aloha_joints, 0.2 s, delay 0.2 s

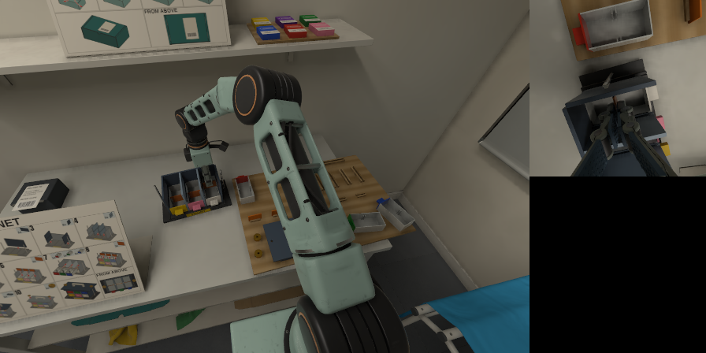R joints -4 58 27 73 -28 56 119, 604 206 93, 0 0 -100, -99 -12 0, 2. Torso joints 424. Base. Head -12 47. Camera -2 118 740, 66 -14 -73, -21 -98 0
[-0.078, 1.004, 0.467, 1.279, -0.482, 0.970, 2.079, 0.01, 0.424, 0.000, 0.000, 0.000, -0.211, 0.824]

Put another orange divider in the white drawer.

[-0.082, 1.019, 0.459, 1.278, -0.485, 0.953, 2.081, 0.00, 0.424, 0.000, 0.000, 0.000, -0.212, 0.824]
